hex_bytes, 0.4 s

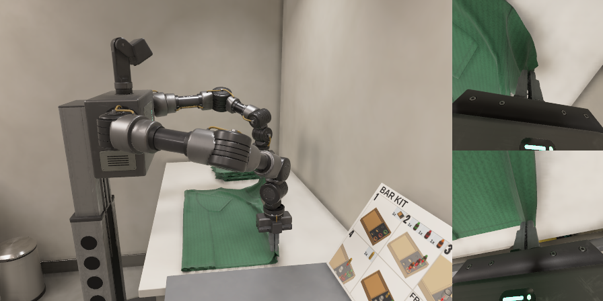R 152 613 946, 2 100 0, 99 -2 12, 2. L 169 544 1454, 3 100 1, 99 -3 11, 4. Base. Camera 1470, 0 27 96, 100 2 0

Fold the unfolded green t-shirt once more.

80471C775762810801FFF7FD583699741807803F1E800800800
